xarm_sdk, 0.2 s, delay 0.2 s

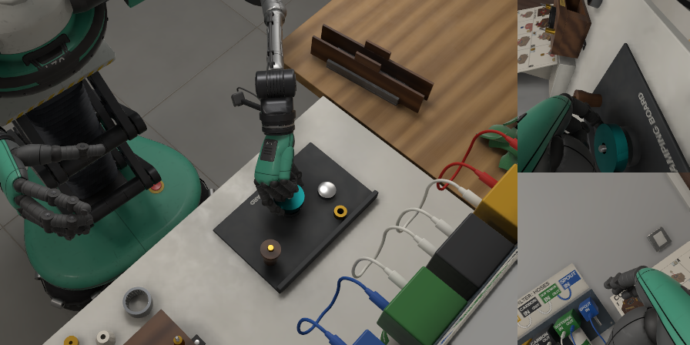R 512 -99 413, 63 77 -12, 76 -56 33, 96, tips 15 -12 123, 21 106 124, 4 106 125, -13 107 122, -28 104 102. L 559 216 45, 50 20 -84, -34 94 2, 35, tips 14 -14 124, 15 -82 125, 6 -45 62, -10 -43 56, -22 -42 51. Base. Camera 946 -171 1128, -37 30 -88, 63 78 0
right.set_servo_cartesian([511.7, -99.4, 412.6, 109.5, -69.5, 122.5])
right.set_gripper_position(850)
right.move_thumb(14.9, -12.0, 123.1)
right.move_index(21.1, 105.6, 124.2)
right.move_middle(3.9, 106.3, 125.3)
right.move_ring(-12.6, 106.7, 121.6)
right.move_little(-28.1, 104.4, 102.2)
left.set_servo_cartesian([559.1, 215.9, 44.9, 178.5, 32.6, -160.7])
left.set_gripper_position(308)
left.move_thumb(14.1, -13.9, 124.4)
left.move_index(15.5, -82.0, 125.3)
left.move_middle(6.2, -45.4, 62.5)
left.move_ring(-9.9, -42.6, 55.8)
left.move_little(-21.8, -41.7, 51.0)
base.move(0.0, 0.0, 0.0)

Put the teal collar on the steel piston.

right.set_servo_cartesian([511.9, -99.3, 412.4, 109.5, -69.5, 122.5])
left.set_servo_cartesian([560.2, 215.4, 42.2, 178.5, 32.6, -160.7])
left.set_gripper_position(174)
left.move_thumb(15.6, -31.1, 122.1)
left.move_index(16.8, -63.4, 123.2)
left.move_middle(6.2, -45.5, 62.5)
left.move_ring(-10.0, -42.8, 55.5)
left.move_little(-21.5, -41.7, 51.1)
base.move(0.0, -0.1, 0.0)
